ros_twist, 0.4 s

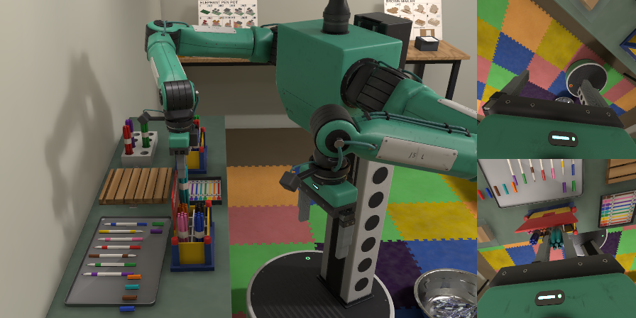R 548 57 243, 0 0 -100, -40 -92 0, 25. L 436 516 320, 0 0 -100, 0 -100 0, 110. Base. Camera 880 1067 850, -39 -79 -48, -90 44 0

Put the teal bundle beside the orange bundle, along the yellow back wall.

right_twist: {linear: {x: 0.002, y: -0.002, z: -0.106}, angular: {x: 0.01, y: -0.01, z: 0.02}}
right_gripper: {position: 0.000}
left_twist: {linear: {x: 0.000, y: 0.000, z: 0.000}, angular: {x: 0.00, y: 0.00, z: 0.00}}
left_gripper: {position: 0.110}
cmd_vel: {linear: {x: 0.000, y: 0.000}, angular: {z: 0.000}}
